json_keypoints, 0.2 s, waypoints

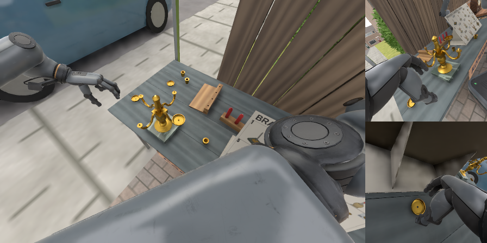R 50 -565 61, 0 0 -100, 17 98 0, 67, tips 16 5 124, 27 88 125, 6 88 125, -13 40 67. L 552 130 205, -25 -19 -95, -1 98 -19, 67, tips 17 -5 124, 27 -88 125, 6 -88 125, -13 -40 66. Base. Head -23 59. Camera 113 -27 596, 47 -20 -86, -39 -92 0
{"right": {"points": [49.5, -564.8, 180.6, 42.5, -607.3, 60.5, 57.6, -521.9, 60.7], "thumb": [16.3, 5.0, 123.6], "index": [27.3, 88.1, 124.7], "middle": [5.6, 88.4, 124.7], "ring": [-13.1, 40.3, 66.7]}, "left": {"points": [582.5, 152.6, 319.2, 552.0, 173.2, 197.0, 552.6, 87.4, 213.5], "thumb": [17.1, -4.5, 124.0], "index": [27.3, -88.4, 125.0], "middle": [5.6, -88.4, 124.6], "ring": [-13.1, -39.9, 66.5]}, "base": [0.0, 0.0, 0.000], "head": [-0.400, 1.032]}

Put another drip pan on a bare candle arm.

{"right": {"points": [50.0, -565.2, 180.5, 42.9, -608.1, 60.5, 57.9, -522.6, 60.5], "thumb": [16.4, 5.0, 123.6], "index": [27.0, 88.3, 124.7], "middle": [5.6, 88.1, 124.7], "ring": [-13.3, 40.4, 65.5]}, "left": {"points": [582.4, 152.9, 318.9, 551.6, 173.9, 196.7, 551.0, 88.1, 213.4], "thumb": [17.2, -4.6, 124.0], "index": [27.5, -88.5, 125.0], "middle": [5.6, -88.6, 124.6], "ring": [-13.3, -39.8, 66.6]}}
